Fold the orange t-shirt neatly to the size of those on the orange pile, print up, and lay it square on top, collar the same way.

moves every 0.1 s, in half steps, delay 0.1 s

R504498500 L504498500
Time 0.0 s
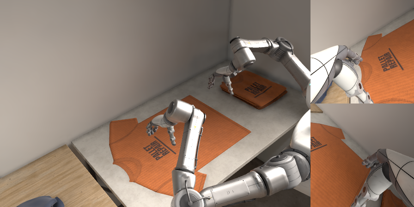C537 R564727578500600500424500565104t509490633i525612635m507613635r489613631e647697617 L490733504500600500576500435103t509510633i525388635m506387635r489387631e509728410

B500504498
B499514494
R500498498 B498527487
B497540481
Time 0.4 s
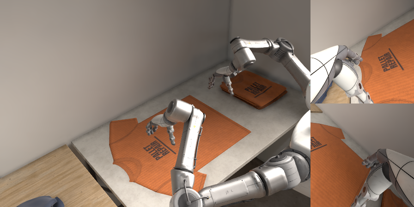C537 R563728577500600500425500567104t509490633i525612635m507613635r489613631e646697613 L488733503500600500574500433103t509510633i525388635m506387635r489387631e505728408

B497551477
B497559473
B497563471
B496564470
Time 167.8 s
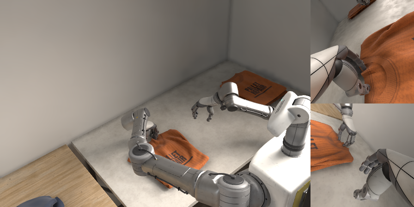C537 R540769575487599505408486537054t513516634i525586635m506586635r489586631e648763555 L469793563502600502436502423036t514478634i525426635m506426635r489427631e470724462

Lt501495500i500505500m500504500r500505500
Lt501495500i500505500m500504500r500505500
Lt501495500i500505500m500504500r500505500
Lt501494500i500506500m500504500r500505500
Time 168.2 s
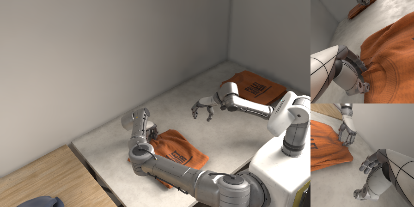C537 R540769575487599505408486537054t513516634i525586635m506586635r489586631e648763555 L469793563502600502436502423027t514475634i525431636m506431635r489433631e470724462

Lt501494500i500506500m500504500r500505500
Lt501494500i500506500m500504500r500505500
Lt501494500i500506500m500504500r500505500
Lt501494500i500507499m500505500r500505500
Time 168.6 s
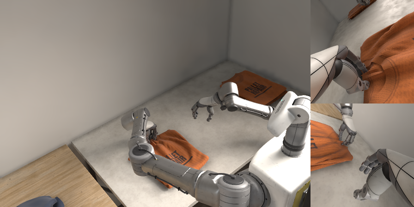C537 R540769575487599505408486537054t513516634i525586635m506586635r489586631e648763555 L470793563502600502436503423016t515469634i525438636m506436635r489439631e470724462

Lt501494500i500507499m500505500r500505500
Lt501494500i500507499m500505500r500505500
Lt501494500m500505500r500505500
Lt501493500i500505499m500505500r500505500
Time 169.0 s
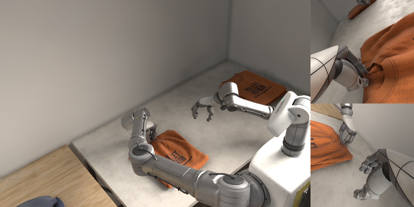C537 R540769575487599505408486537054t513516634i525586635m506586635r489586631e648763555 L469793563502600502436503423005t516465635i526444636m506442635r489445631e470724462

Lt500498499i499505499m500505500
Lm500505500
Lt501494498i499502499m500501499
Lt503477493i497509496m500504497
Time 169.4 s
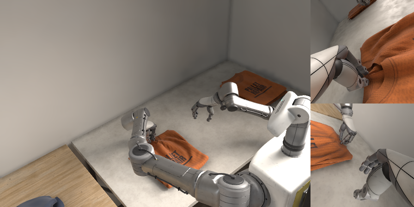C537 R540769575487599505408486537054t513516634i525586635m506586635r489586631e648763555 L470793563502600502436503423003t516465635i525446636m506446636r489449631e470724462

Lt505463485i495516492m500507495
Lt506455478i494521489m499511494
Lt506456478
Lt506456478m499512493
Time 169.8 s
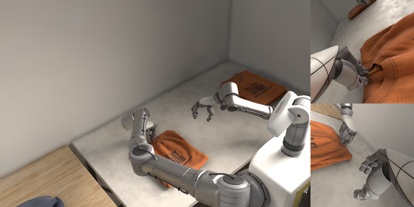C537 R540769575487599505408486537054t513516634i525586635m506586635r489586631e648763555 L469793563502600502436503423000t517458634i527444636m505450633r489449631e470724462

L502504498t505461479
Lt505463480i492526487m500504498
Lt505464480
Lt505464480
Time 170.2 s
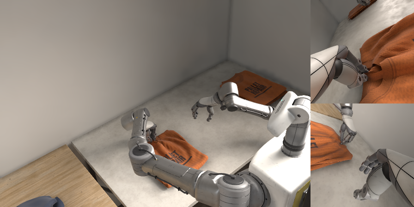C537 R540769575487599505408486537054t513516634i525586635m506586635r489586631e648763555 L470793563502600502436503423000t518455633i527442637m505453631r489449631e470724462

Lt505464480i492528487m501504498
Lt505465480
Lt505465480
L502498496t505464480i491529486m499504498
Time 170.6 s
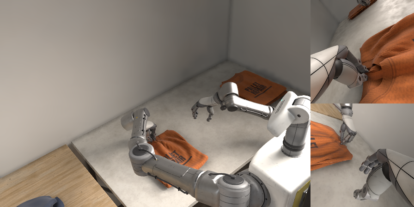C537 R540769575487599505408486537054t513516634i525586635m506586635r489586631e648763555 L470793563502600502436503423000t518454633i527441637m506453631r489449631e470724462

L500490494t505464480
L500480492500498502500t505465480m500504498
L500468490500496502500t504466480
L501456488502494500500t504466481e485472487
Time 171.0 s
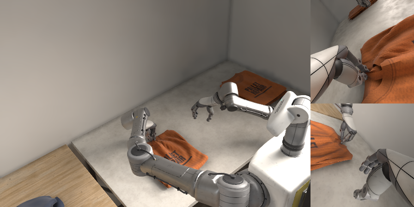C537 R540769575487599505408486537054t513516634i525586635m506586635r489586631e648763555 L469790562502600502437502422000t518452632i529440637m506454631r489449631e468722459

L501450484502492500500t504466481m499504498e481466483
L501444478500490500500t504466481e477464471
L501436472500488500500t504466481e475462469
L501434468500486498500t504467481e476454463
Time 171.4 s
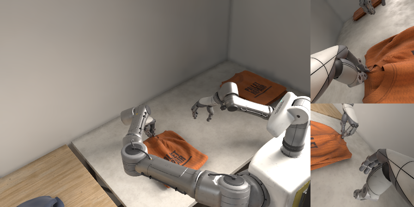C537 R540769575487599505408486537054t513516634i525586635m506586635r489586631e648764555 L469778558501600502443502418000t519450632i529440637m506455631r489449631e462713452

L503430466500486498500t504467481e478452463
L506436464500486500500t504467481e482454463
L504438464500486500500t504467481e484458461
L503450466498488500500t504467481
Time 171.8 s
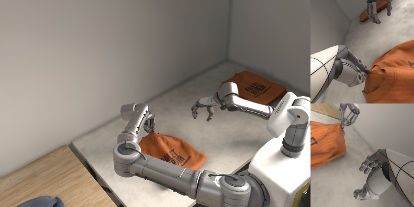C537 R540770575487599505408486537054t513516634i525586635m506586635r489586631e648764555 L470765551501600503452503412000t519450632i529439637m505455631r489449631e457703442

L503454472500490498500t504467481
L503474480500494498500t504467481
L500488490t504467481
Lt504467481
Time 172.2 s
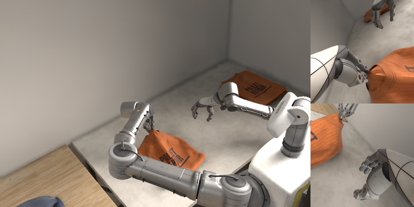C537 R540769575487599505408486537054t513516634i525586635m506586635r489586631e648764555 L470759548501600503456503410000t519450632i529439638m505455631r489449631e456698437

Lt504467481
Lt504467481
Lt504467481
Lt504467481
Lt504468481
Lt504468481
Lt504468481
Lt504468481
Lt504468481
Lt504468481
Lt504468481
Lt504468481
Lt504468481
Lt504468481
Lt504468481
Lt504468481
Lt504468481
Lt504468481
Lt504468481
Lt504468481
Lt504468481
Lt504468481
Lt504468481
Lt504468481
Lt504468481
Lt504468481
Lt504468481
Lt504468481
Lt504468481
Lt504468481
Lt504468481
Lt504468481
Lt504468481
Lt504468481
Lt504468481
Lt504468481
Lt504468481
Lt504468481
Lt504468481
Lt504468481
Lt504468481
L504482492500496500500t504468481
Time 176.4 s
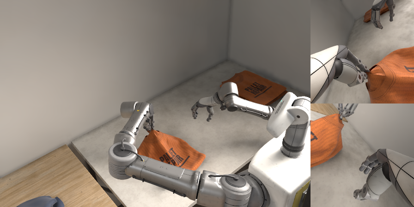C537 R540769575487599505408486537054t513516634i525586635m506586635r489586631e648764555 L470759548502600503456503410000t519450632i529439638m505455631r489449631e456698437

L509460482500492500500t504468481
L511440470500488500500t504468481
L518430463500484500500t504468481e498448464
L520426457500482500500t504468481
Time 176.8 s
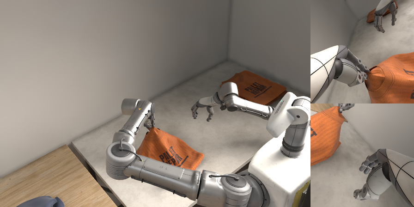C537 R540769575487599505408486537054t513516634i525586635m506586635r489586631e648764555 L472749543501600503464503407000t519450632i529439638m505455631r489449631e455690431

L524424453500482500500t504468481
L524430453498482500500t504468481
L524436453498480500500t504468481
L522448459500484500500t504468481
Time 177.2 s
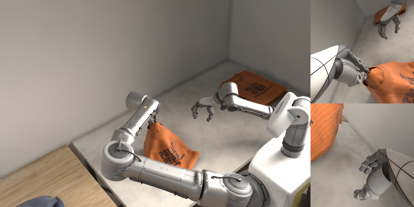C537 R540769575487599505408486537054t513516634i525586635m506586635r489586631e648764555 L477734533500600503477503403000t519450632i529439638m505455631r489449631e455680420

L517460469500488500500t504468481
L511476480t504468481
L506490492498498498500t504468481
L502498498t504468481
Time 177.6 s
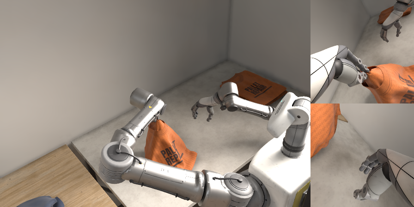C537 R540769575487599505408486537054t513516634i525586635m506586635r489586631e648764555 L479729529500600503483503402000t519450632i529439638m505455631r489449631e455677416

Lt504468481
Lt504468481
Lt504468481
Lt504468481
Lt504468481
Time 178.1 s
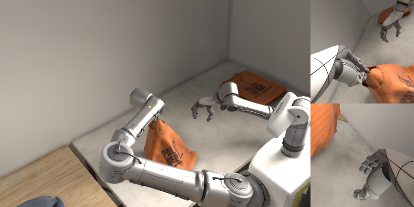C537 R540769575487599505408486537054t513516634i525586635m506586635r489586631e648764555 L479729529501600502483503402000t519450632i529439638m505455631r489449631e455677416

Lt504468481
Lt504468481
Lt504468481
Lt504468481
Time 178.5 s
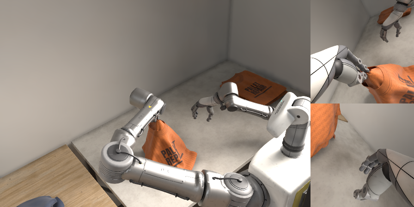C537 R540769575487599505408486537054t513516634i525586635m506586635r489586631e648764555 L479729529501600502483503402000t519450632i529439638m505455631r489449631e455677416

Lt504468481
Lt504468481
Lt504468481
Lt504468481
Lt504468481
Lt504468481
Lt504468481
L500496496t504468481
L498484492502494500500t504468481
L499468488504490500500t504468481
L497456482504488500500t504468481
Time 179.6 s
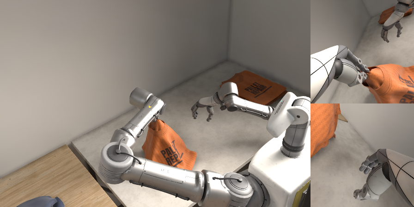C537 R540769575487599505408486537054t513516634i525586635m506586635r489586631e648764555 L479726528501600504486504401000t519450632i529439638m505455631r489449631e455676414

L497450478504486500500t504468481e507476478
L495446478504482500500t504468481
L493442476504482500500t504468481
L493438474504482500500t504468481
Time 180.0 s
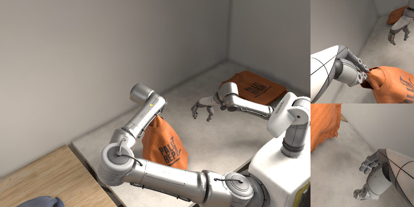C537 R540769575487599505408486537054t513516634i525586635m506586635r489586631e648764555 L477715523500600507498507400000t519450632i529439638m505455631r489449631e457672408

L493438474506482500500t504468481
L493438476506480500500t504468481
L495440476504482500500t504468481
L495442478504484500500t504468481
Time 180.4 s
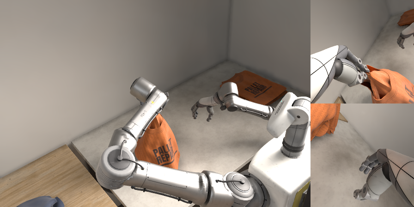C537 R540769575487599505408486537054t513516634i525586635m506586635r489586631e648764555 L475703518499599511512511401000t519450632i529439638m505455631r489449631e458668402

L495448480504484500500t504468481
L495456482504486500500t504468481e509482488
L499464484502488500500t504468481
L500478490t504468481
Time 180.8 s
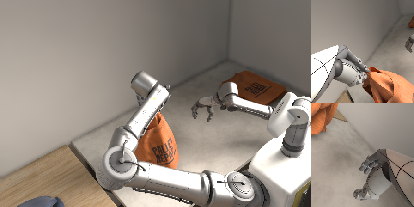C537 R540769575487599505408486537054t513516634i525586635m506586635r489586631e648764555 L474694515497599513522514403000t519450632i529439638m505455631r489449631e460664398

Lt504468481
Lt504468481
Lt504468481
L502496498t504468481
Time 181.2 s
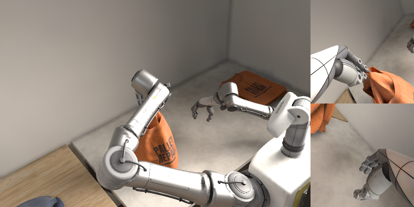C537 R540769575487599505408486537054t513516634i525586635m506586635r489586631e648764555 L474693515497599513522513403000t519450632i529439638m505455631r489449631e460664398

Lt504468481
L504496498t504468481
Lt504468481
Lt504468481
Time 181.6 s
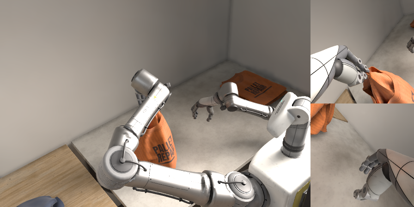C537 R540769575487599505408486537054t513516634i525586635m506586635r489586631e648764555 L474693515497599513522513403000t519450632i529439638m505455631r489449631e460664398

Lt504468481
Lt504468481
Lt504468481
Lt504468481
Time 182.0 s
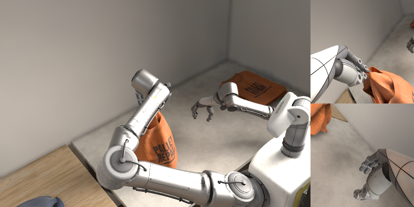C537 R540769575487599505408486537054t513516634i525586635m506586635r489586631e648764555 L474693515497599513522513403000t519450632i529439638m505455631r489449631e460664398

Lt504468481
Lt504468481
Lt504468481
Lt504468481
Lt504468481
Lt504468481
Lt504468481
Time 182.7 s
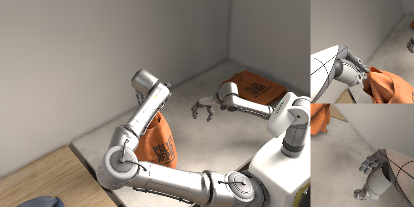C537 R540769575487599505408486537054t513516634i525586635m506586635r489586631e648764555 L474693515497599513522513403000t519450632i529439638m505455631r489449631e460664398

Lt504468481
Lt504468481
Lt504468481
Lt504468481
Lt504468481
Lt504468481
R500498498500498500500t500501500i500499500m500499500r500499500 Lt504468481
R490494494500494500500t501505500i500495500m500495500r500495500 Lt504468481
R476488491500488498500 Lt504468481
R466484489500482498500t501505500i500495500m500495500r500495500 Lt504468481
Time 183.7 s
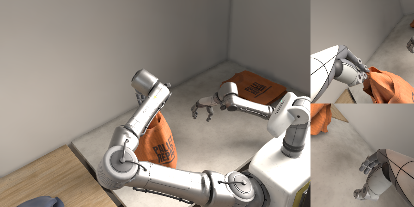C537 R538769574487599505407486534048t513519634i525583635m506583635r489583631e645762556 L474693515497599513522513403000t519450632i529439638m505455631r489449631e460664398

R461480486502480498500t500507499i500496500m500498500 Lt504468481
R457478482502478498500t500500499i500499500r500499500 Lt504468481
R453478480500476496500t500499500m500499500r500499500 Lt504468481
R449476482500474496500t500498500 Lt504468481
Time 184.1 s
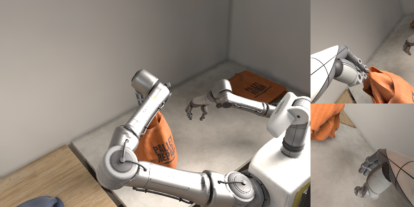C537 R530765571489599503403488520040t514523634i525579635m506580635r489580631e637757559 L474693515497599513522513403000t519450632i529439638m505455631r489449631e460664398

R445474482500472498500 Lt504468481
R443474480500470498500 L502496498502500500500t504468481
R443474478500470496500 Lt504468481
R441472477500468496500 Lt504468481
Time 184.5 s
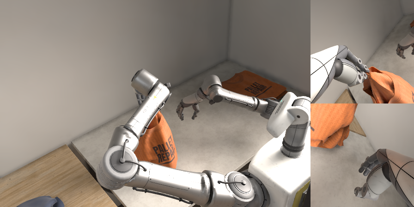C537 R518760567492600501400492499041t514522634i525580635m506579635r489580631e624749562 L474693515497599514522514404000t519450632i529439638m505455631r489449631e460664398

R439472479500470498500 Lt504468481
R441472479500470498500 Lt504468481
R441472477502470496500 Lt504468481
R443472478502470496500 Lt504468481
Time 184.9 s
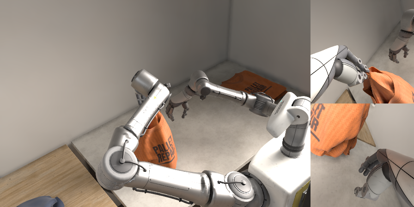C537 R504755563495600500403495476041t514522634i525580635m506579635r489579631e608740561 L474693515497599514522514404000t519450632i529439638m505455631r489449631e460664398

R445474480500472498500 Lt504468481
R449476482500474498500 Lt504468481
R451476482500474498500 L504498500t504468481
R455478482502476498500 Lt504468481
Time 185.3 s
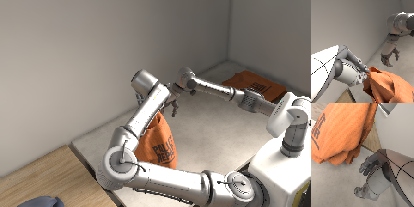C537 R492750559498600499410498456041t514522634i525580635m506579635r489579631e593731557 L474693515497599514522514404000t519450632i529439638m505455631r489449631e460664398

R459480484502478498500 Lt504468481
R467482487502482498500 Lt504468481
R473484487500484498500 Lt504468481
R484490491 Lt504468481
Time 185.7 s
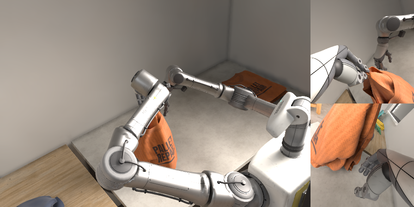C537 R484747556500600500418500443041t514522634i525580635m506579635r489579631e582723552 L474693515497599514522514404000t519450632i529439638m505455631r489449631e460664398

R496494496500496500500 Lt504468481
Lt504468481
R504498500 Lt504468481
Lt504468481
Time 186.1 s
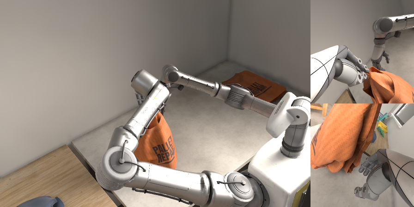C537 R482746555500600500420500440041t514522634i525580635m506579635r489579631e581721551 L474693515497599514522514404000t519450632i529439638m505455631r489449631e460664398

Lt504468481
Lt504468481
Lt504468481
Lt504468481
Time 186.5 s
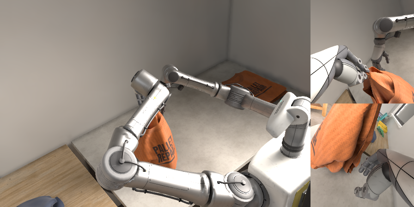C537 R482746555500600500420500440041t514522634i525580635m506579635r489579631e580721551 L474693515497599514522514404000t519450632i529439638m505455631r489449631e460664398

Lt504468481
Lt504468481
Lt504468481
Lt504468481
Lt504468481
Lt504468481
Lt504468481
Lt504468481
Lt504468481
Lt504468481
R492506490 Lt504468481
R475516479 Lt504468481
R459526468 Lt504468481
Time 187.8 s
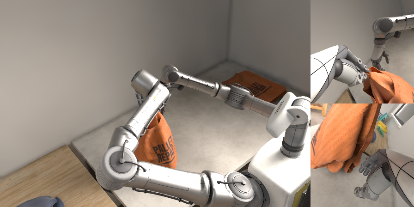C537 R480747554500600500420500440041t514522634i525580635m506579635r489579631e578722549 L474693515497599514522514404000t519450632i529439638m505455631r489449631e460664398

R452532462 Lt504468481
R454534460 Lt504468481
R462530464 Lt504468481
R475524469 Lt504468481
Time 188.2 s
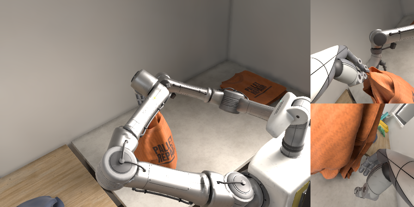C537 R470754546501600499420500440041t514522634i525580635m506579635r489579631e570722541 L474693515497599514522514404000t519450632i529439638m505455631r489449631e460664398

R489514472 Lt504468481
R503506472 Lt504468481
R515500473 Lt504468481
R523492471 Lt504468481
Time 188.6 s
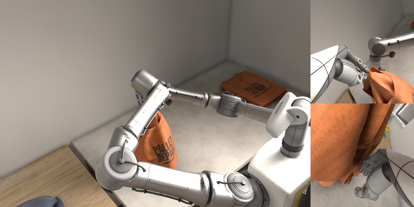C537 R468758540500600500420500440041t514522634i525580635m506579635r489579631e570726541 L474693515497599514522514404000t519450632i529439638m505455631r489449631e460664398

R525486471 Lt504468481
R523478473 Lt504468481
R521472477 Lt504468481
R519468481500500500500 Lt504468481
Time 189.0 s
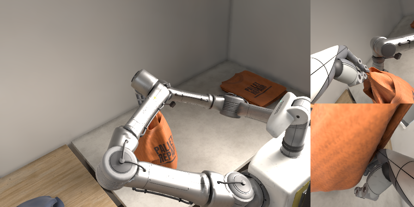C537 R472754535500600500420500440041t514522634i525580635m506579635r489579631e574729544 L474693515497599514522514404000t519450632i529439638m505455631r489449631e460664398

R515468487 Lt504468481
R511470488 Lt504468481
R508476492 Lt504468481
R506482494 Lt504468481
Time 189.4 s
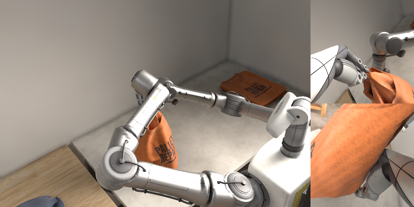C537 R474748532500600500420500441041t514522634i525580635m506579635r489579631e575727545 L474693515497599514522514404000t519450632i529439638m505455631r489449631e460664398

Lt504468481
R504494498 Lt504468481
Lt504468481
Lt504468481
Lt504468481
